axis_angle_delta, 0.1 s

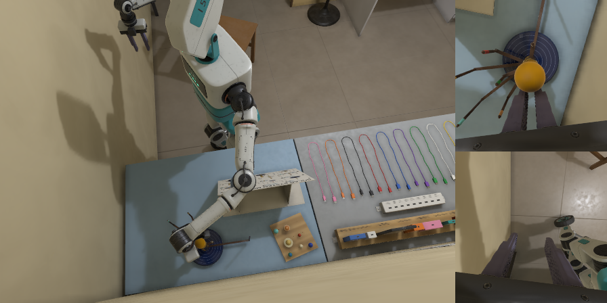R 240 -460 301, 0 0 -100, -87 49 0, 52. L 518 555 169, 0 0 -100, 7 100 0, 13. Base. Camera 393 752 1395, -18 -37 -91, -85 53 -5

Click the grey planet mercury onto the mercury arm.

right position: 0.0 -0.1 0.0
left position: 0.1 -0.1 -0.1; rotation: 0.28 0.83 -0.48 0.1; gripper: 2.3
base: 0.0 0.0 0.0
